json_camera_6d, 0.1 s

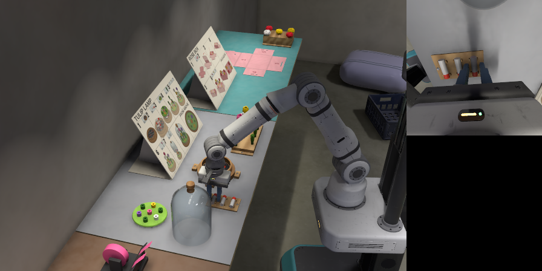R 41 230 1784, 0 83 55, -96 -16 24, 24. Camera 1209, -1 -83 -56
{"arm": {"position": [0.041, 0.230, 1.784], "rotation": [-0.288, 0.531, -0.796, -0.958, -0.159, 0.240], "gripper": 0.024}}

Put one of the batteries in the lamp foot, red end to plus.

{"arm": {"position": [0.040, 0.230, 1.784], "rotation": [-0.280, 0.533, -0.799, -0.960, -0.155, 0.233], "gripper": 0.000}}
